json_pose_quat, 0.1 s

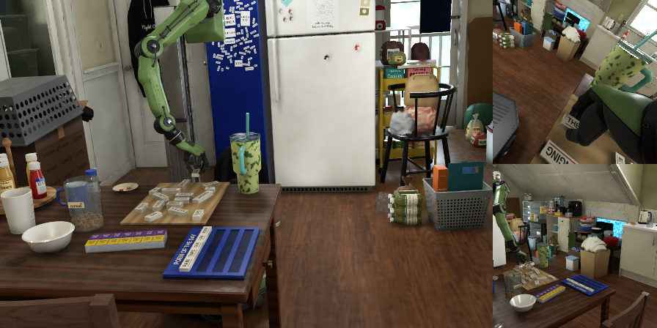R 5 -449 67, -4 11 -99, 100 -8 -5, 22, tips 15 29 124, 23 66 125, 6 65 125, -10 41 57. Base. Camera 283 -2401 653, -4 96 -28, 100 2 -7
{"arm": {"position": [0.005, -0.449, 0.067], "rotation": [0.054, -0.734, -0.677, -0.020], "gripper": 0.022, "thumb": [0.015, 0.029, 0.124], "index": [0.023, 0.066, 0.125], "middle": [0.006, 0.065, 0.125], "ring": [-0.010, 0.041, 0.057]}, "base": [0.000, 0.000, 0.000]}

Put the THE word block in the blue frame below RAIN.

{"arm": {"position": [0.033, -0.417, 0.086], "rotation": [0.089, -0.744, -0.660, -0.063], "gripper": 0.007, "thumb": [0.016, 0.040, 0.120], "index": [0.022, 0.060, 0.124], "middle": [0.006, 0.059, 0.123], "ring": [-0.010, 0.042, 0.056]}}
